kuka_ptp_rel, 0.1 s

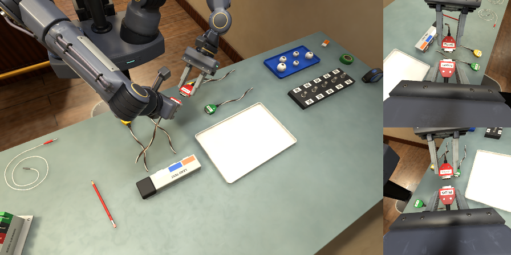R joints -19 64 -1 58 27 75 72, 521 114 979, -36 61 -71, 86 51 0, 39. L joints 20 23 7 112 39 35 71, 482 182 979, 35 -61 -71, -87 -50 0, 39. Torso joints 536. Camera 944 -49 1543, -47 27 -84, 41 91 6

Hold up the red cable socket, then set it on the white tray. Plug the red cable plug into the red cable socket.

R: PTP_REL {A1 -0.15, A2 0.04, A3 0.03, A4 0.07, A5 0.03, A6 -0.17, A7 0.10}
R: GRIP(0.0)
L: PTP_REL {A1 -0.09, A2 0.00, A3 0.00, A4 -0.03, A5 -0.02, A6 -0.01, A7 0.10}
L: GRIP(0.0)
